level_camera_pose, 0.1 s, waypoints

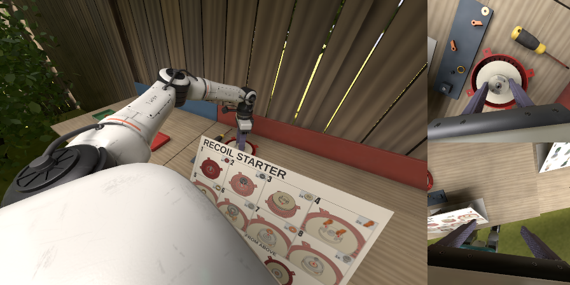R 363 155 7, 0 100 0, 59 0 -81, 128. L 131 474 550, 0 100 -3, -3 3 100, 60. Base. Head 54 39. Camera 518, 0 63 77, 100 0 0
R591539252500600500559500419128 L533619388500600497497503600060 B500500500 E500500

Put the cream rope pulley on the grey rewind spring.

R591538252 L533619388500600497497503600072
